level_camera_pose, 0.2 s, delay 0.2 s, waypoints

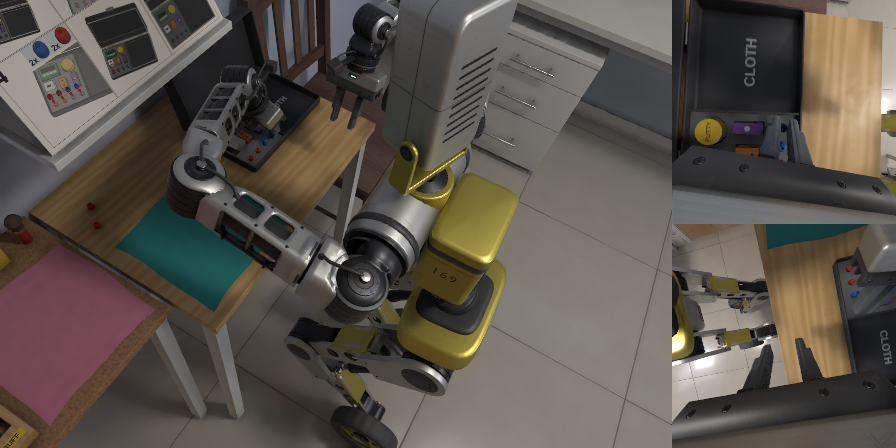R 93 807 808, -17 94 -30, -87 0 50, 32. L -65 895 853, 27 91 32, 77 0 -64, 11. Base. Camera 939, 8 83 55, 100 -9 0
R523702452483594470413500550032 L484724463527591532577500436011 B500500500

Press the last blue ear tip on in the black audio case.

R523702452482594469413500550032 L484726463527591532576500436000 B501500500
